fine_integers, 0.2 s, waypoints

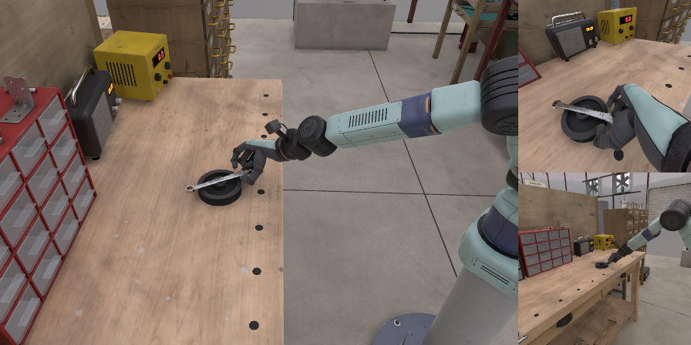R 557 454 34, 18 65 -74, 96 -28 0, 23, tips 17 21 107, 17 73 108, 7 43 74, -10 40 65, -22 38 58. Camera -49 944 705, 56 -52 -65, -68 -73 0
55697,45434,3374,-20647,-15532,-7938,2268,1661,2056,10672,1691,7313,10792,653,4334,7379,-991,3967,6488,-2153,3816,5818

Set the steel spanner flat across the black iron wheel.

54175,44061,10304,-20657,-15527,-7945,5635,1532,-426,12430,1531,10270,12444,655,4338,7370,-991,4067,6588,-2053,3916,5918
